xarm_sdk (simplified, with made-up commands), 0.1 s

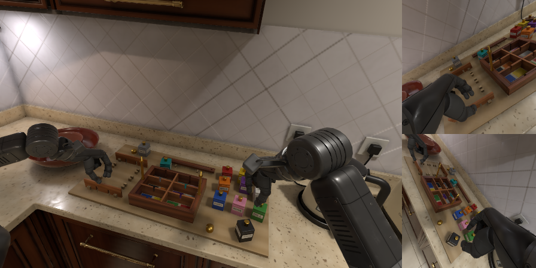R 444 -277 222, 0 1 -100, 86 50 0, 16, tips 15 25 124, 15 68 126, 6 43 75, -10 40 66, -21 39 60. L 488 213 87, -2 -26 -96, -100 9 0, 20, tips 15 -29 125, 23 -64 126, 6 -64 125, -10 -40 66, -22 -39 60. Base. Camera 46 -227 588, 85 20 -49, 28 -96 8
right.set_servo_cartesian([444.0, -277.0, 222.2, -180.0, -0.5, 120.2])
right.set_gripper_position(137)
right.move_thumb(14.8, 25.2, 124.1)
right.move_index(15.2, 68.0, 125.6)
right.move_middle(6.1, 43.4, 74.6)
right.move_ring(-10.0, 40.4, 65.9)
right.move_little(-21.3, 39.0, 59.6)
left.set_servo_cartesian([488.3, 212.7, 87.0, -180.0, -15.3, -95.0])
left.set_gripper_position(174)
left.move_thumb(15.1, -29.3, 124.5)
left.move_index(23.4, -64.0, 125.6)
left.move_middle(6.1, -63.9, 125.3)
left.move_ring(-9.8, -40.0, 66.3)
left.move_little(-21.6, -39.0, 59.9)
base.move(0.0, 0.0, 0.0)

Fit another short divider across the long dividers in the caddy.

right.set_servo_cartesian([444.0, -277.0, 222.5, -179.9, -0.5, 120.2])
right.set_gripper_position(134)
right.move_thumb(15.5, 26.0, 123.9)
right.move_index(15.3, 68.8, 124.9)
right.move_middle(6.0, 43.4, 74.7)
right.move_ring(-10.1, 40.6, 65.8)
right.move_little(-20.5, 39.1, 59.2)
left.set_servo_cartesian([490.2, 224.5, 57.2, -180.1, -15.2, -90.9])
left.set_gripper_position(175)
left.move_thumb(15.4, -29.3, 124.4)
left.move_middle(6.1, -64.1, 125.3)
left.move_ring(-9.8, -40.0, 66.4)
left.move_little(-21.4, -39.0, 60.0)
